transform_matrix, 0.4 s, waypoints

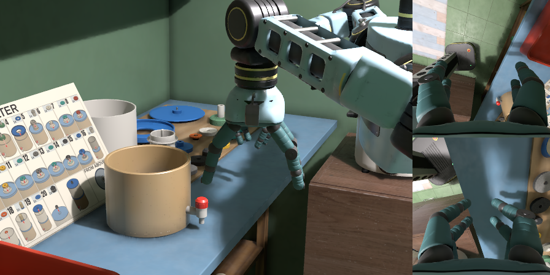R 330 -385 128, -1 1 -100, 86 -51 -1, 34, tips 18 -25 131, 19 25 131, -19 25 132, -19 -24 131. L 330 284 297, 0 0 -100, 100 -5 0, 112, tips 18 66 131, 19 -66 131, -19 -66 131, -19 66 131. Base. Camera 333 1163 640, 7 -95 -31, -100 -8 1
right matrix: 0.511 0.859 -0.006 0.330 0.859 -0.511 0.010 -0.385 0.006 -0.010 -1.000 0.128; gripper: 0.034; thumb: 0.018 -0.025 0.131; index: 0.019 0.025 0.131; middle: -0.019 0.025 0.132; ring: -0.019 -0.024 0.131
left matrix: 0.054 0.999 -0.003 0.330 0.999 -0.054 -0.004 0.284 -0.004 -0.003 -1.000 0.297; gripper: 0.112; thumb: 0.018 0.066 0.131; index: 0.019 -0.066 0.131; middle: -0.019 -0.066 0.131; ring: -0.019 0.066 0.131
base: 0.000 0.000 0.000

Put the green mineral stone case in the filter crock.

right matrix: 0.866 0.500 0.000 0.314 0.500 -0.866 0.009 -0.484 0.004 -0.008 -1.000 0.125; gripper: 0.033
left matrix: 0.054 0.999 -0.003 0.329 0.999 -0.054 -0.003 0.284 -0.003 -0.003 -1.000 0.297; index: 0.019 -0.067 0.131; ring: -0.019 0.066 0.132
